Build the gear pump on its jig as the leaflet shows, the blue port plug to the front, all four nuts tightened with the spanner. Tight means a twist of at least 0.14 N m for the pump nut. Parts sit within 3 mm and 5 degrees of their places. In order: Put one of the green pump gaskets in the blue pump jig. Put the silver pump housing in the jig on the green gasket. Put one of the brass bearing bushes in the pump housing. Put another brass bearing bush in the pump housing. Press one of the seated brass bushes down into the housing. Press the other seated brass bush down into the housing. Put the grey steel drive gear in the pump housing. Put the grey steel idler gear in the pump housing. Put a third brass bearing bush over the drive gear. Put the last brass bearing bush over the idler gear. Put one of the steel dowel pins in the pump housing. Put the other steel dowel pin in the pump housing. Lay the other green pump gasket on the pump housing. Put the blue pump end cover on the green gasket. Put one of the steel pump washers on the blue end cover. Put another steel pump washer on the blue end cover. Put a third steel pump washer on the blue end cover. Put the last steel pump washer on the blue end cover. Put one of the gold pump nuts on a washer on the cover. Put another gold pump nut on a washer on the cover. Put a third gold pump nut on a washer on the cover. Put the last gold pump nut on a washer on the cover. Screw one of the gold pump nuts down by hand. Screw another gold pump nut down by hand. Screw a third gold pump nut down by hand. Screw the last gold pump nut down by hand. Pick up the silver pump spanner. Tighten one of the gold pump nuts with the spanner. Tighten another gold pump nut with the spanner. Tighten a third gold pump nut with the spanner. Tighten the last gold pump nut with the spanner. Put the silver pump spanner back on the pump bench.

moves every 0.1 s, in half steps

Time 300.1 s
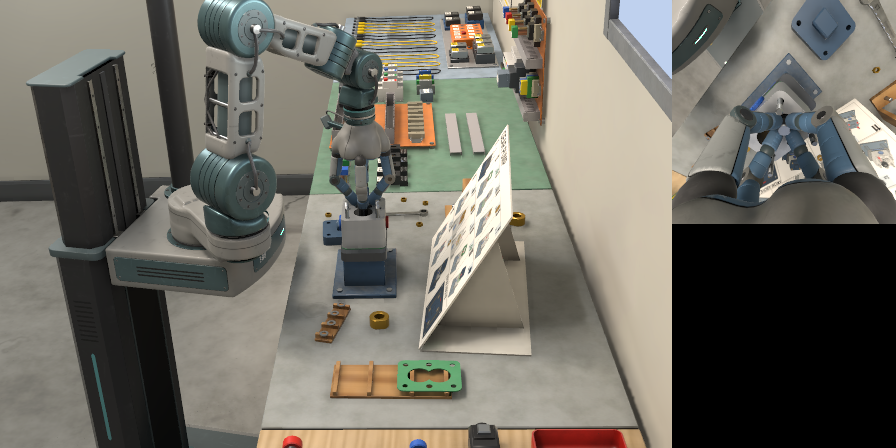C526 R502687655500600500600500495014t500484656i516500657m500517657r483500657e454588612

Rt500496500i504500500m500504500r496500500
Rt500496500i505500500m500504500r497500500
Rt500496500i505500500m500504500r496500500
Rt500496500i504500500m500503500r496500500
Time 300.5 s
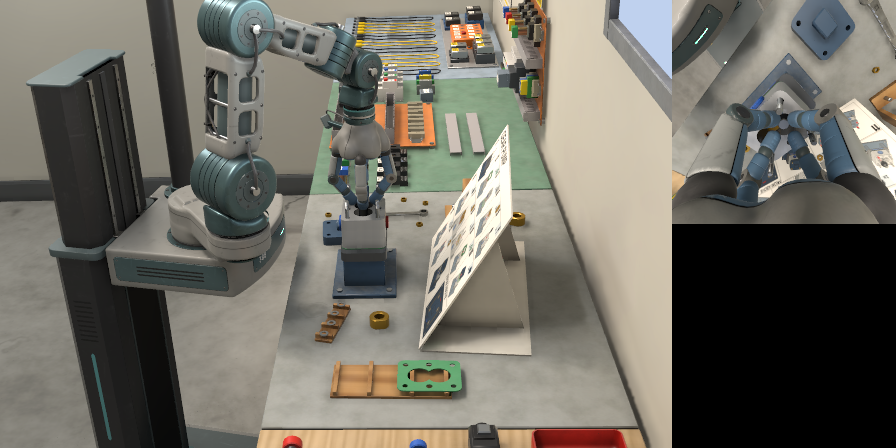C526 R502687655500600500600500495023t500479657i521500657m500521657r479500657e454588612

Rt500497501m500503501
Ri502500501
hold
hold
Rt500499500
hold
R500502500
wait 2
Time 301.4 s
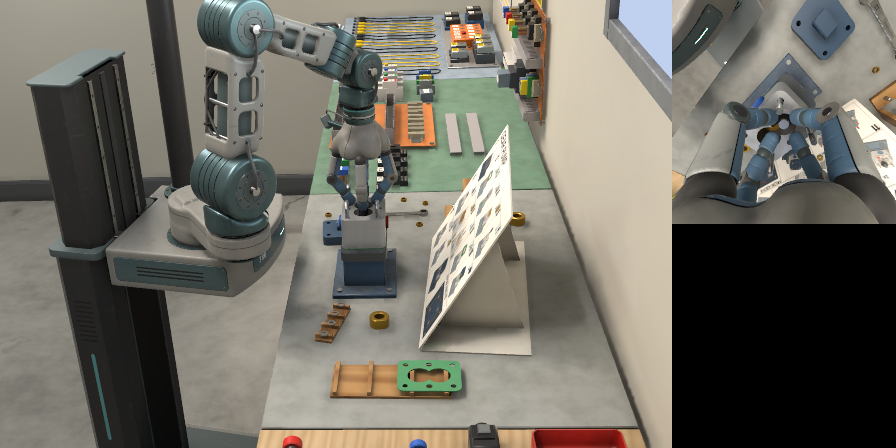C526 R502687655500600500600500495029t500476657i524500658m500524658r476500657e454588612

R500484500t500496500i504500500m500505500r496500500
R500464500t500495500i505500500
R501446502500498500500t500497500i504500500m500503500
R504438509500494500500i501500500
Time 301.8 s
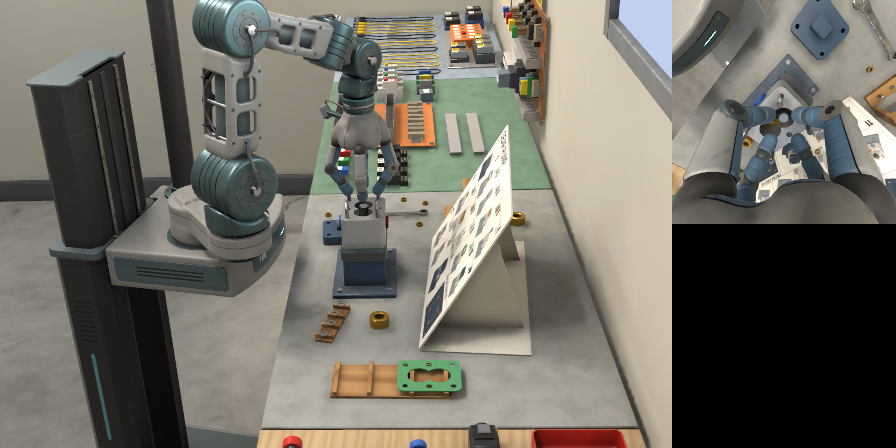C526 R502680655500600500600500495037t500472657i528500658m500528658r473500657e452588610

R515442535500486500500t500501500
R521454565498478501500
R521466595498470501500
R513474612498468501500
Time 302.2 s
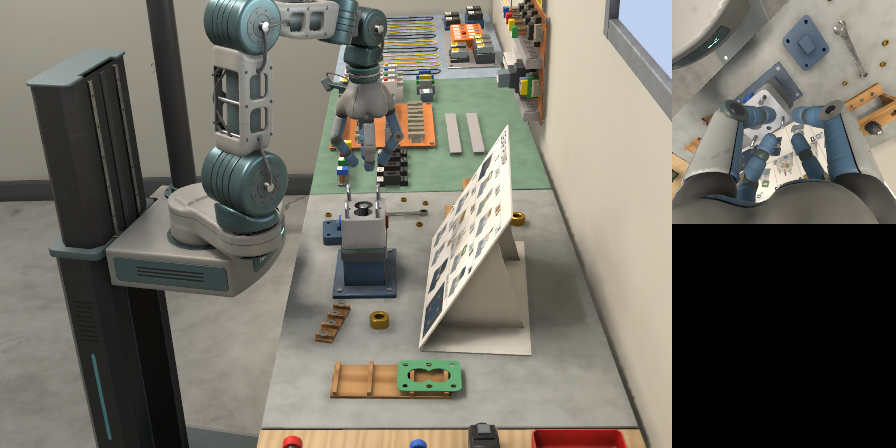C526 R506669668500600500599500511036t500473657i528500658m500528658r473500657e458588616

R506480619500466500500e551514574
R504484620500466500500
R509488618502464499500
R521490615502462499500
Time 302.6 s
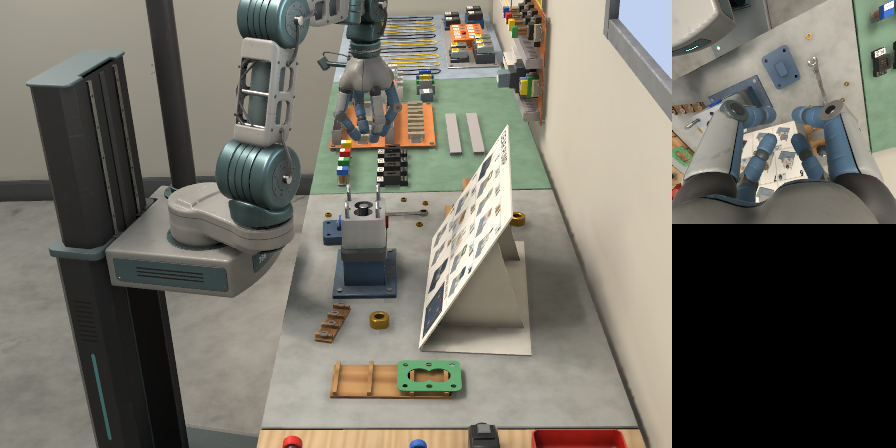C526 R507665694500600500593500536036t500473657i528500658m500528658r473500657e470591633

R542492597500460500500
R563494575500460500500
R591500539502464499500
R611506505502472499500
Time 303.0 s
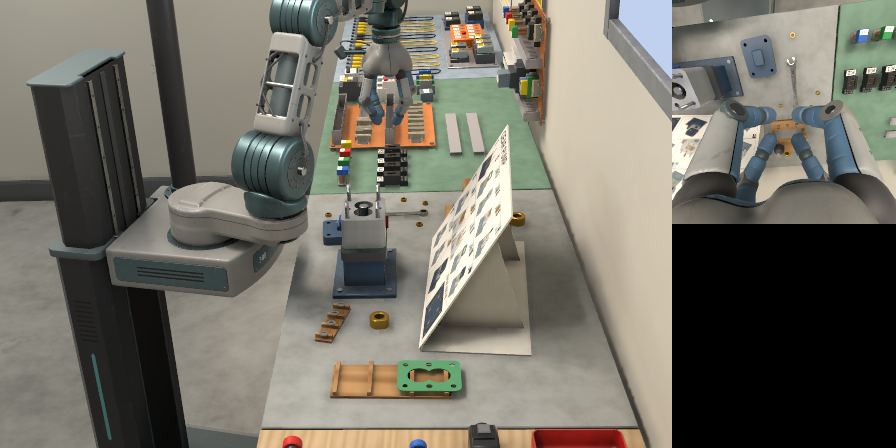C526 R521664710499600499579501561036t500473657i528500658m500528658r473500657e481597650

R621510477502484499500
R621516463e560536509
R621526457e561538506
R617534454e561536506
